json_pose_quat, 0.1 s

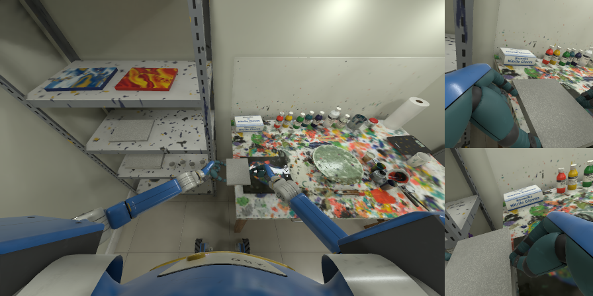R 505 -149 167, 28 74 -61, 90 -42 -10, 0, tips 10 47 122, 17 52 126, 7 45 63. L 504 -10 165, 0 -82 -57, -100 0 0, 52, tips 10 -2 124, 12 -94 125, 7 -44 69. Base. Head 0 52. Camera 128 3 851, 62 0 -79, 0 -100 0
{"right": {"position": [0.505, -0.149, 0.167], "rotation": [0.272, -0.769, -0.463, -0.347], "gripper": 0.000, "thumb": [0.010, 0.047, 0.122], "index": [0.017, 0.052, 0.126], "middle": [0.007, 0.045, 0.063]}, "left": {"position": [0.504, -0.010, 0.165], "rotation": [0.327, 0.628, -0.626, 0.327], "gripper": 0.052, "thumb": [0.010, -0.002, 0.124], "index": [0.012, -0.094, 0.125], "middle": [0.007, -0.044, 0.069]}, "base": [0.000, 0.000, 0.000], "head": [-0.001, 0.906]}

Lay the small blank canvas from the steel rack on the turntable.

{"right": {"position": [0.506, -0.143, 0.168], "rotation": [0.276, -0.765, -0.464, -0.350], "thumb": [0.017, 0.060, 0.116], "index": [0.021, 0.030, 0.116]}, "left": {"position": [0.504, -0.019, 0.168], "rotation": [0.332, 0.623, -0.627, 0.331], "thumb": [0.015, -0.001, 0.124], "index": [0.015, -0.091, 0.126], "middle": [0.007, -0.044, 0.071]}, "base": [0.002, -0.065, 0.000], "head": [-0.003, 0.907]}
